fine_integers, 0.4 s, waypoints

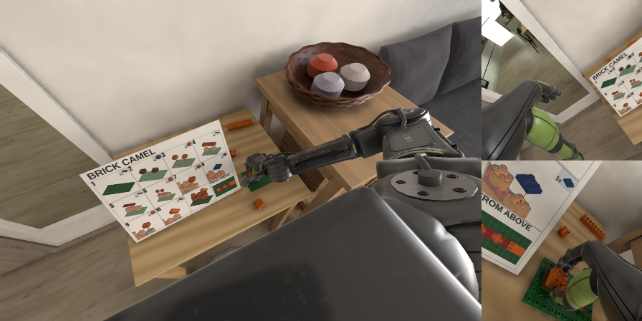R 385 -233 749, 0 1 -100, 100 1 0, 26, tips 15 26 124, 23 67 125, 6 67 125, -10 42 56, -22 41 51. L 266 333 1215, 0 0 -100, -100 0 0, 96, tips 15 12 123, 21 -106 124, 4 -106 125, -13 -107 122, -28 -104 102. Base. Head -26 58. Camera 83 -30 1424, 48 -23 -85, -44 -90 0
38459,-23259,74938,-22040,-22350,-71,2603,1487,2579,12417,2305,6666,12522,606,6699,12507,-1033,4193,5632,-2189,4144,5100,26628,33267,121507,22204,-22206,8,9600,1502,1196,12309,2111,-10564,12424,400,-10617,12530,-1256,-10692,12153,-2815,-10435,10223,0,0,0,-4522,10092

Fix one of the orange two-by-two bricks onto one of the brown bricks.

38424,-23191,74424,-22047,-22350,-78,1131,1709,4966,11663,2167,5447,12164,614,5542,12100,-1054,4214,5620,-2121,4061,5166,26601,33255,121520,22207,-22207,1,9600,1500,1195,12310,2112,-10563,12425,400,-10616,12531,-1257,-10692,12153,-2816,-10435,10224,4,7,1,-4517,10091
